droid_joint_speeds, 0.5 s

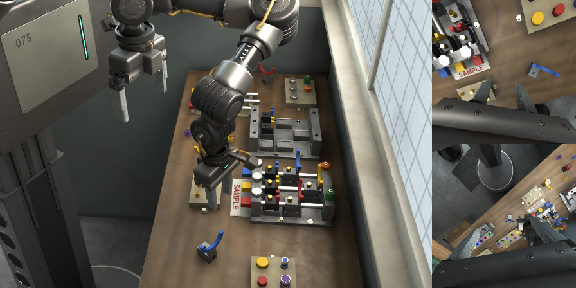R joints 134 -5 -96 119 -57 32 -138, 312 42 406, 0 0 -100, 0 100 0, 110. L joints 90 16 -116 115 -69 -14 2, 429 145 114, 6 5 -100, -8 -100 -5, 46. Torso joints 875. Base. Camera 875 -576 964, -42 65 -63, 84 54 0

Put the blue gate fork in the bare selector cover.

[0.00, -0.01, 0.00, -0.01, 0.00, 0.00, 0.00, 0.00, -0.10, -0.32, 0.07, -0.49, 0.06, 0.22, -0.36, 0.55, 0.000, 0.000, 0.000, 0.000]
